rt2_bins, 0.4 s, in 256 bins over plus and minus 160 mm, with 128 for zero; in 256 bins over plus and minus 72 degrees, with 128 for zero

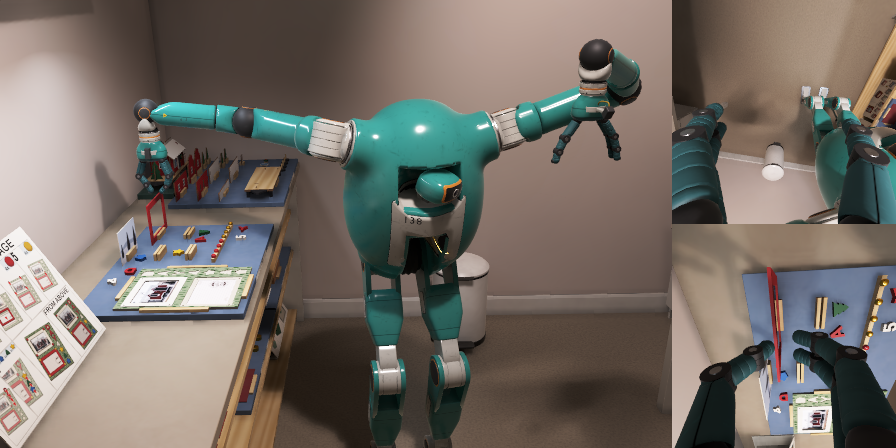R -252 -747 176, 1 0 -100, 16 99 0, 20, tips 0 -19 146, 12 17 146, -12 18 147. L 268 348 335, 0 0 -100, 0 -100 0, 126, tips 0 75 145, 12 -74 147, -12 -74 147. Base. Camera 1666 -434 745, -93 11 -35, 13 99 -3

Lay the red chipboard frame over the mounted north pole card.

0 105 127 123 128 128 128 215 128 128 128 128 128 128 128 128 128 128 128 128 128 128 128 0 128 128 128 128 128 128 128 128 128 128 128 128
